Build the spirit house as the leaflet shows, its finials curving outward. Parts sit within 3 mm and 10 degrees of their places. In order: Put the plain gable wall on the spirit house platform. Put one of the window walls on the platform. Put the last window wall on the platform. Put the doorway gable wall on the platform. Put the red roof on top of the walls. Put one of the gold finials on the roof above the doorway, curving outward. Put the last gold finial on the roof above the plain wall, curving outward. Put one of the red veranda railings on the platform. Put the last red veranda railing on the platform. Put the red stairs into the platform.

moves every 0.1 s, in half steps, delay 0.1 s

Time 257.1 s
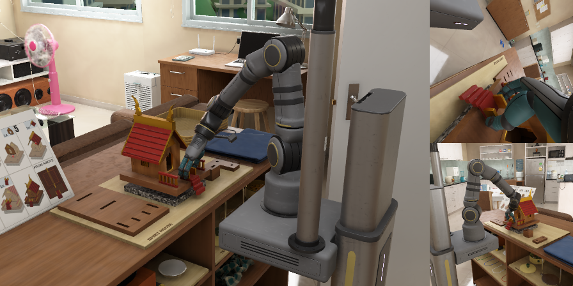C521 R484661601473594520449504414042t513510605i520565605m506565605e548565572

R503474497t500488500i500513500m500514500
R510452497t500492500i500510500
R528432503
R546420512
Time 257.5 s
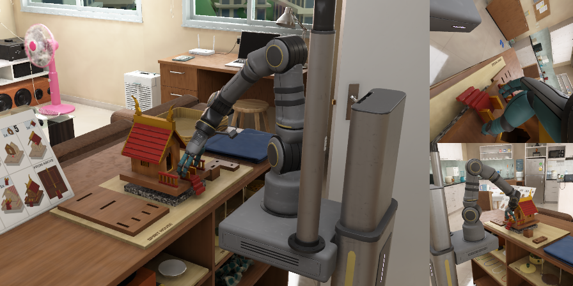C521 R485656601473594520449504414066t513499605i520578605m506579605e549564569

R566424526
R579432539
R588440547
R592444552
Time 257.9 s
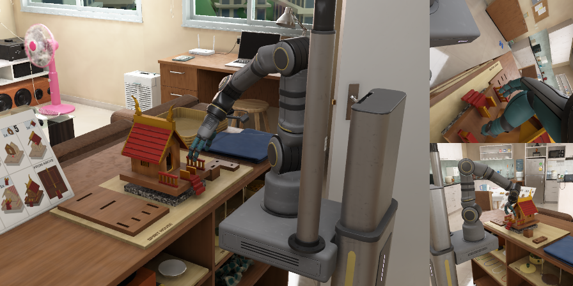C521 R495645604473594520449504414068t513499605i520579605m506580605e553564560

R590448550
R586450548
R573458541
R555468532
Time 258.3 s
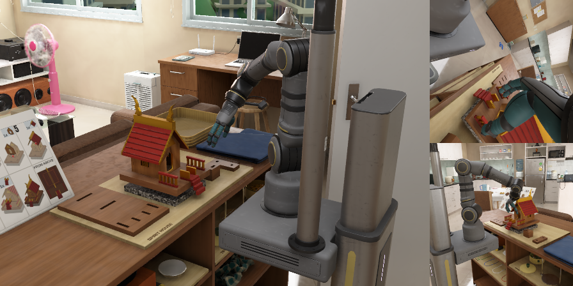C521 R508637612473594520449503414068t513499605i520579605m506580605e554564557

R535480520
hold
hold
hold
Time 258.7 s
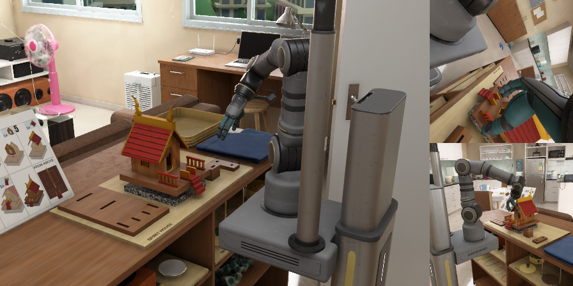C521 R514633615473594520449503414068t513499605i520579605m506580605e554564557

hold
hold
hold
hold
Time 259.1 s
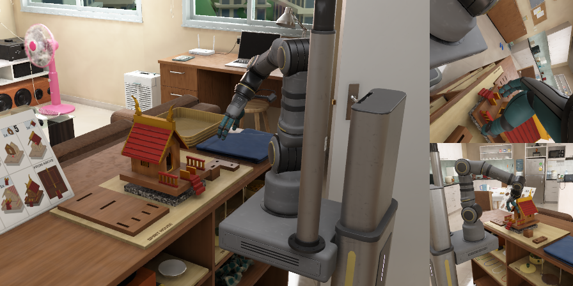C521 R514633615473594520449503414068t513499605i520579605m506580605e554564557

hold
hold
hold
hold
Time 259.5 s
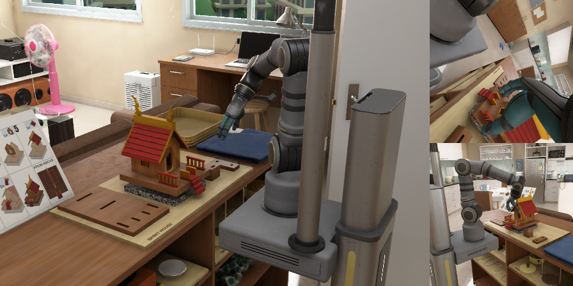C521 R514633615473594520449504414068t513499605i520579605m506580605e554564557

done
